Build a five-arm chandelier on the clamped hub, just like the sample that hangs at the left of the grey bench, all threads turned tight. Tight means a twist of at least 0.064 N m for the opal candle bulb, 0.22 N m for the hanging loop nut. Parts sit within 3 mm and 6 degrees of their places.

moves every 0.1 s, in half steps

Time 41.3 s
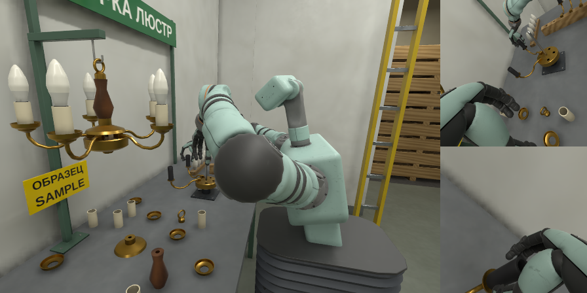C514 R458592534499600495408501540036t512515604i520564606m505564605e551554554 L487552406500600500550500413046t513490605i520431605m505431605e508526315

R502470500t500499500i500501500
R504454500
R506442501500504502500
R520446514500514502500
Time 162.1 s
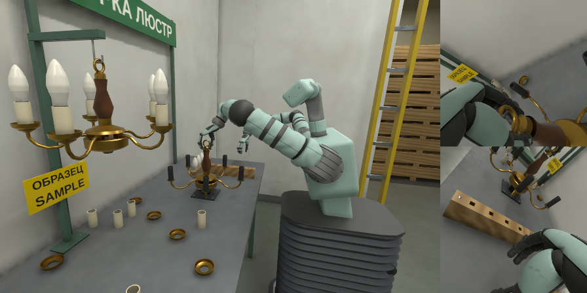C514 R542597599500600500428500430046t513510605i520568605m505568606e626538597 L485567501501600500597500525020t513478604i520444606m505445605e519519434

L504498498500596500500t502479493i498512496m500508496
L504498500500596500500t502480493i498513496
L504496500502594500500t502480493i498515495m500508497
L504496500502594498500
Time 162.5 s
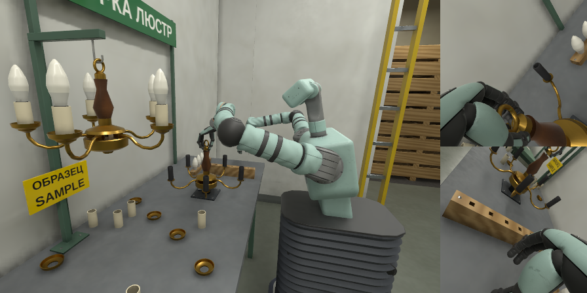C514 R542597599500600500428500430046t513510605i520568605m505568606e626538597 L485567501500600499589500454017t512475603i520445606m506446604e510532417

L504496500500596498500
L504496498500596500500
L506496497502594500500
L506496497502594500500
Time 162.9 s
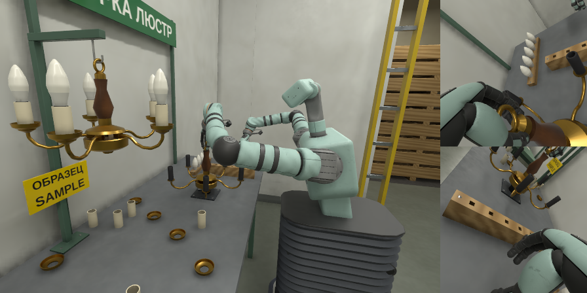C514 R542597600500600500428500430046t513510605i520568605m505568606e626538597 L485567501500600500537500407017t511475603i521445605m506446604e506546411

L506496497500596500500t505482494i498513496
L506496497500596500500
L506496497500596498500t505485495i498511496m499507497
L506496495498596500500t502493499i499505499m500503499
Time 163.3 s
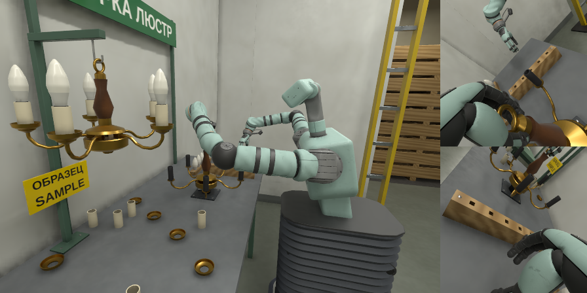C514 R542597600500600500428500430046t513510605i520568605m505568606e626538597 L485567501500600500466500406017t511475604i521445605m505446604e506552419

L506496495498592500500t499500500i500499500m500499500
L506496495500562500500t500501500i500499500
Lt500501500i500499500m500498500
L504498496498474502500t500501500i500498500m500498500
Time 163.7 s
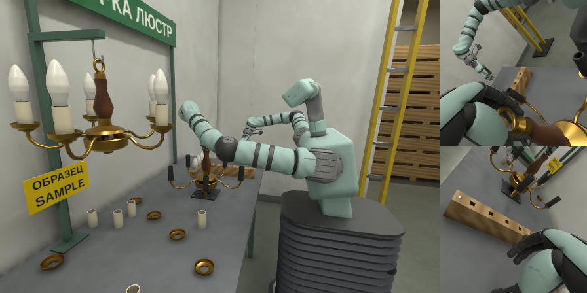C514 R542597600500600500428500430046t513510605i520568605m505568606e626538597 L485567501500600501437501423022t510478604i521443606m505443605e508550431

L504498496496430500500t500504500i500495500m500496500
L504498496498408500500t501505500m500494500
L502498496500404500500t502504500m500496500
L502498498502404500500i499498499
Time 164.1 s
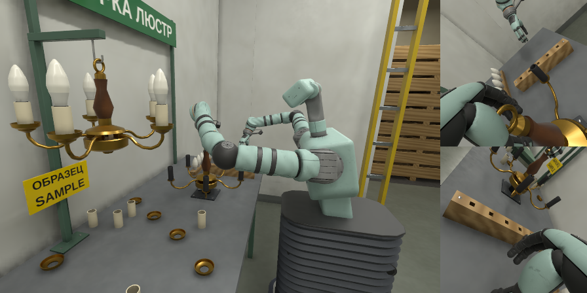C514 R542597599500600500428500430046t513510605i520568605m505568606e626538597 L485567501500600499499499400031t512482604i521439606m505438605e506551416

L502496500502404500500e502476464
L504496498500406500500i499500500
L502496498500406502500
L502496498502406502500
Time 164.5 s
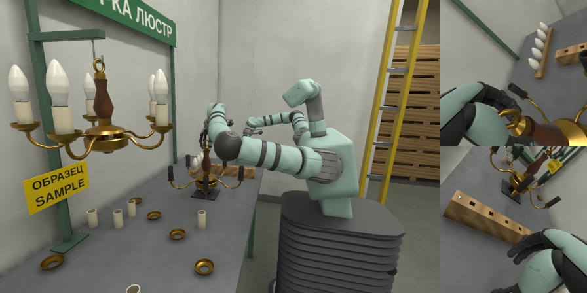C514 R542597600500600500428500430046t513510605i520568605m505568606e626538597 L485567501500600499566499424032t512483604i520438605m505438605e507542411

L504496498502406500500
L504496498500406500500
L502496498500404500500
L502496498500404500500
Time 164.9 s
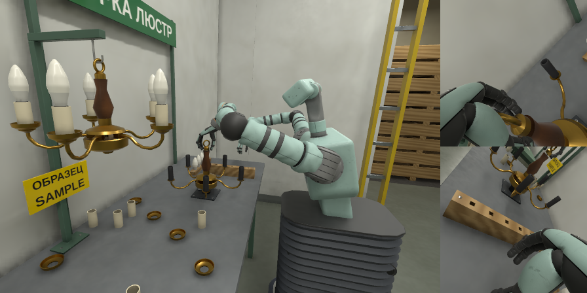C514 R542597600500600500428500430046t513510605i520568605m505568606e626538597 L485567501501600500599499487032t512483604i520439605m505438605e512528420

L502496498498404500500t500499501i500502500m500501501
L502496498498406500500t500496501i500505500m500504501
L502496498498408500500i500505500
L504494498500438502500t500494500i500505500m500506500
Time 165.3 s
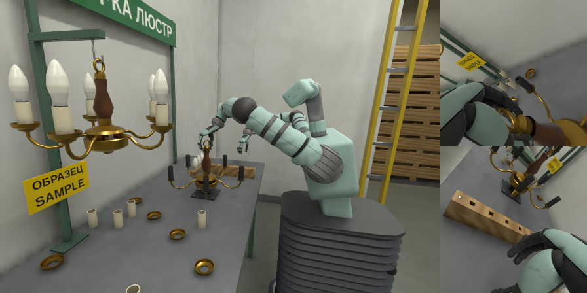C514 R542597600500600500428500430046t513510605i520568605m505568606e626538597 L485567501500600500585500552025t512480605i520443605m505442606e522517438

L504494498500476502500t500496500i500502500
Lt501493498i500503499m500503499
Lt502486496i499506498m500505498
L502496498500502500500t502480493i499509497m499507496
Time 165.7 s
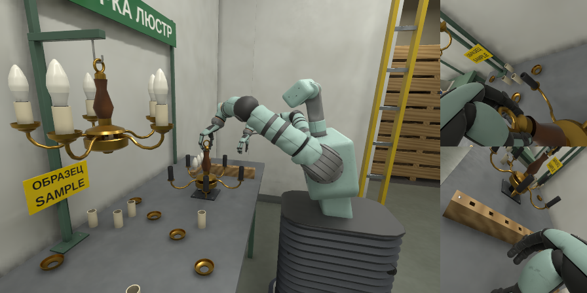C514 R542597600500600500428500430046t513510605i520568605m505568606e626538597 L485567501500600500583500556019t513477605i520445605m505445605e524516441

L502496498500532500500t502477492i499510497m499508496
L502498496500570498500e457530436
L501496494500590498500i498511496m500509496
L502496496502596500500t501479492
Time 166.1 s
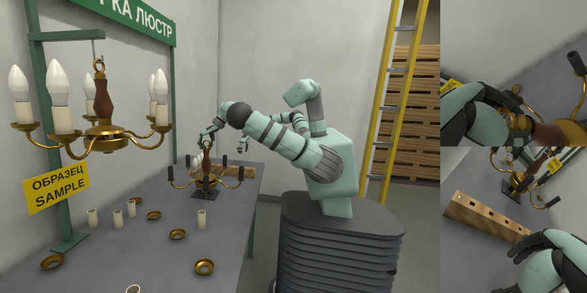C514 R542597600500600500428500430046t513510605i520568605m505568606e626538597 L485567501501600499600500507017t514476604i520445605m505446604e517521430

L502496496502596500500i498511497m500509497
L502496496500596500500
L502496498500596500500
L502496498502596500500
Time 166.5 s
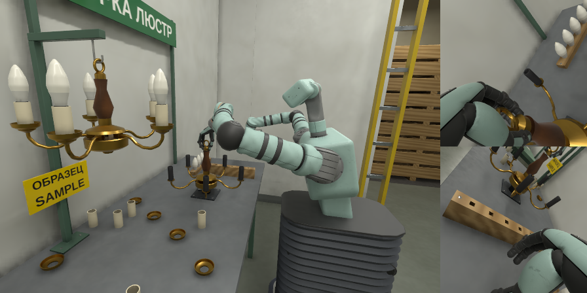C514 R542597599500600500428500430046t513510605i520568605m505568606e626538597 L485567501500600499579500439017t514475604i520445605m504445605e509535414

L502496498502596498500t499481493e481578476
L502496498500594498500
L502496498500594500500t499483494i498510497m501508497
L502496498502596500500
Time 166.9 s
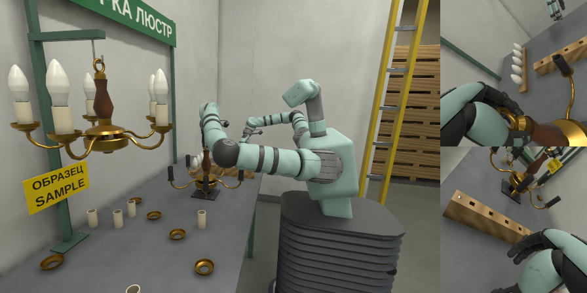C514 R542597600500600500428500430046t513510605i520568605m505568606e626538597 L485567501500600499519499402018t513475604i520445605m505445605e506548412

L502496498502596500500t499484495i499509497
L504496498500594500500t500486496i499508498m500507498
L504496498500594500500t500494498i500503499m500503499
L504496498500592500500t501500500i500499500m499500500
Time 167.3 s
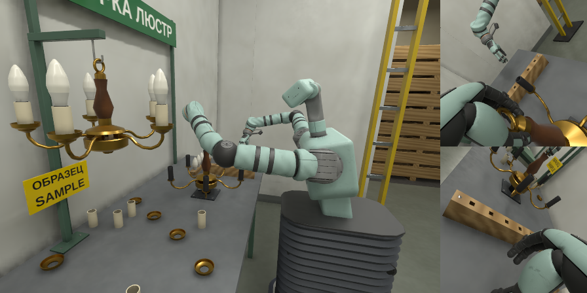C514 R542597600500600500428500430046t513510605i520568605m505568606e626538597 L485567501501600501450501414019t512477604i520445605m506445605e506552423

L504496498500564502500t501501500i500498500m500499500
L504496498498522502500t500501500i499498500m500498500
L504498496496472500500t499501500i499497500m500497500
L502498496498430500500t499503499i500495500m500495500
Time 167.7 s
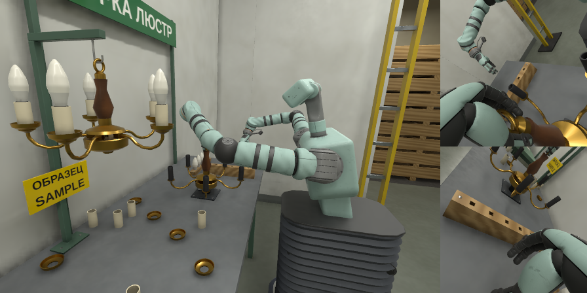C514 R542597600500600500428500430046t513510605i520568605m505568606e626538597 L485567501500600499448500415024t513479605i519442605m505442605e507551428

L502498496500410502500t500505500
L502496496500404502500t500504500
L502496496502404500500t500502500
L504496498502404500500m500499500
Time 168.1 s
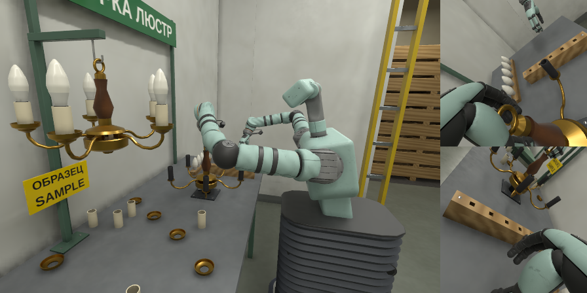C514 R542597599500600500428500430046t513510605i520568605m505568606e626538597 L485567501500600499517499401032t513483604i520439605m505439605e506550413

L504498498500406500500
L502496498500406500500
L502496498502406500500e510450519
L502496498502406502500
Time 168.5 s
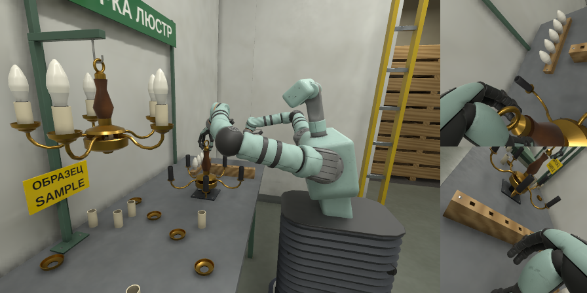C514 R542597600500600500428500430046t513510605i520568605m505568606e626538597 L486567501501600500578499437032t513483604i520439605m505438605e508539412

L502496498500406502500
L502496498500404500500
L502496498500404500500
L502496498498404500500t500499500i500501500m500502500
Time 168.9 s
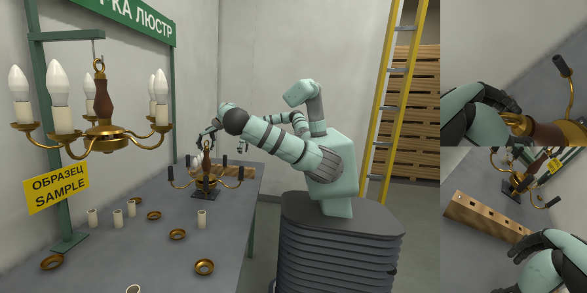C514 R542597600500600500428500430046t513510605i520568605m505568606e626538597 L485567501501600501600499505032t513483604i520439605m505438605e514525424

L504496498498404500500t500495500i500505500m500505500
L504494498498408500500m500505500
L504494498498438502500i500505500m500505500
L504494500500478502500t500496500i500504500m500505500
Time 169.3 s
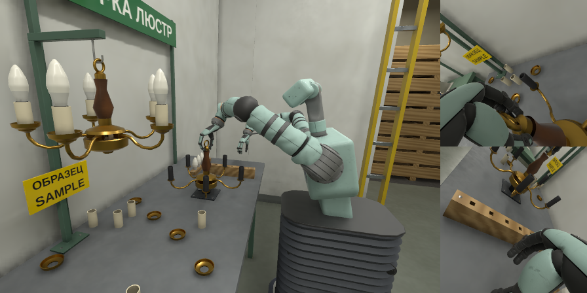C514 R542597600500600500428500430046t513510605i520568605m505568606e626538597 L485567501500600500583500556022t513479604i520444605m505444605e523516441

L502498496500528500500
L502498496500572498500t500496500i500500499m500501500
L504498498500590498500t500494499i499504499m500503499
L502498498500594500500t501485496i499508498m500507497
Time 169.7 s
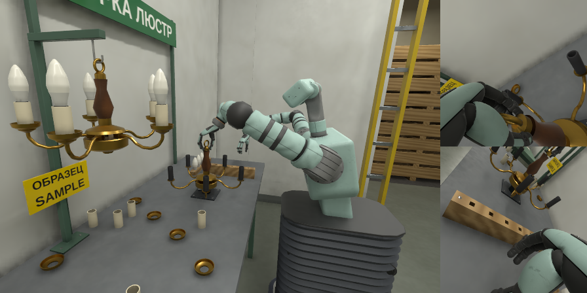C514 R542597599500600500428500430046t513510605i520568605m505568606e626538597 L485567501501600499600500507020t513477605i520444605m505445606e517520430

L502498498502596500500t501478492i498512497m499511495
L502498498502596500500e461580432
L504496498502594500500i499513496m500511496
L504496498500594500500i499513496
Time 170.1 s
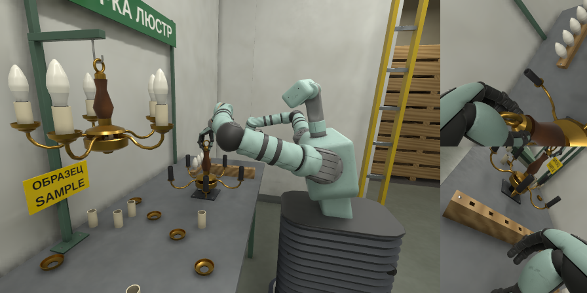C514 R542597599500600500428500430046t513510605i520568605m505568606e626538597 L485567501500600500579500439017t513475604i520445605m505446605e509535414

L504496500500596500500t501482494m500510496
L504496500500596500500t502484495i498511497m500509496
L504498498500594500500t502486496i498509498m500508497
L504498498500594500500t502488496i499508498m500507497
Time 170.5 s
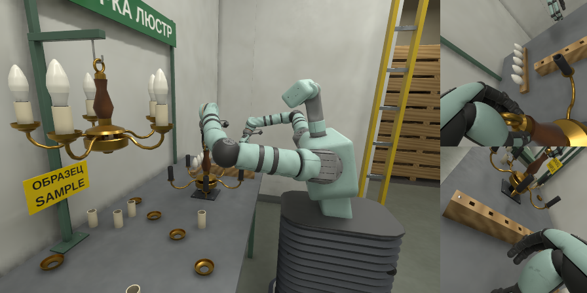C514 R542597600500600500428500430046t513510605i520568605m505568606e626538597 L485567501500600500520500402017t513475604i520445606m505447605e506548411

L506498497500596500500t501490497i499507498m500506498
L506496497500596500500t501492497i499506498m500505498
L506496495498596500500t500496499i500502499m500502499
L506498495498594500500t501500500i500499500m500499500
